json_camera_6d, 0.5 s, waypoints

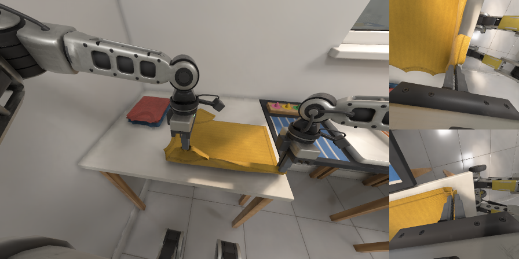R 284 122 423, -4 84 55, -15 54 -83, 5. L -27 45 401, -2 79 61, -15 60 -78, 5. Base. Camera 439, 0 -71 -70
{"right": {"position": [0.284, 0.122, 0.423], "rotation": [0.988, 0.112, -0.109, -0.153, 0.535, -0.831], "gripper": 0.005}, "left": {"position": [-0.027, 0.045, 0.401], "rotation": [0.988, 0.108, -0.109, -0.153, 0.604, -0.782], "gripper": 0.005}, "base": [0.000, 0.000, 0.000]}

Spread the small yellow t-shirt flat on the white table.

{"right": {"position": [0.287, 0.112, 0.433], "rotation": [0.988, 0.109, -0.113, -0.148, 0.424, -0.893], "gripper": 0.006}, "left": {"position": [-0.019, 0.011, 0.438], "rotation": [0.988, 0.107, -0.110, -0.151, 0.552, -0.820], "gripper": 0.007}, "base": [0.000, 0.000, 0.000]}
